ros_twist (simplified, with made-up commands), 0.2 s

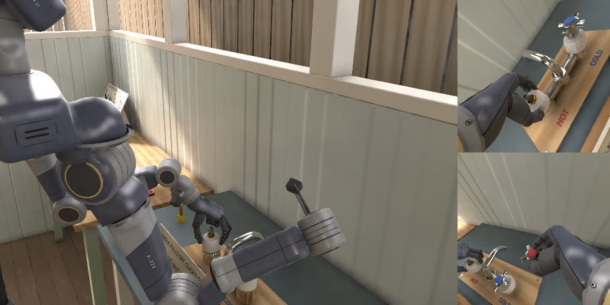R 481 -347 220, 8 71 -70, 99 -11 0, 12, tips 15 28 124, 15 64 125, 6 45 62, -10 43 55, -22 42 51. L 469 -48 83, -1 0 -100, -75 66 0, 45, tips 16 -17 124, 25 -77 125, 6 -77 125, -10 -43 56, -22 -42 51. Base. Camera -198 -841 740, 64 69 -35, 73 -68 0

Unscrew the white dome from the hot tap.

right_twist: {linear: {x: 0.000, y: 0.000, z: 0.000}, angular: {x: 0.00, y: 0.00, z: 0.00}}
right_gripper: {position: 0.000}
right_thumb: {thumb_x: 0.000, thumb_y: 0.000, thumb_z: 0.000}
right_index: {index_x: 0.000, index_y: 0.000, index_z: 0.000}
right_middle: {middle_x: 0.000, middle_y: 0.000, middle_z: 0.000}
right_ring: {ring_x: 0.000, ring_y: 0.000, ring_z: 0.000}
right_little: {little_x: 0.000, little_y: 0.000, little_z: 0.000}
left_twist: {linear: {x: 0.001, y: -0.001, z: -0.003}, angular: {x: 0.01, y: -0.04, z: 1.89}}
left_gripper: {position: 0.030}
left_thumb: {thumb_x: 0.000, thumb_y: 0.000, thumb_z: 0.000}
left_index: {index_x: 0.000, index_y: 0.000, index_z: 0.000}
left_middle: {middle_x: 0.000, middle_y: 0.000, middle_z: 0.000}
left_ring: {ring_x: 0.000, ring_y: 0.000, ring_z: 0.000}
left_little: {little_x: 0.000, little_y: 0.000, little_z: 0.000}
cmd_vel: {linear: {x: 0.000, y: 0.000}, angular: {z: 0.00}}
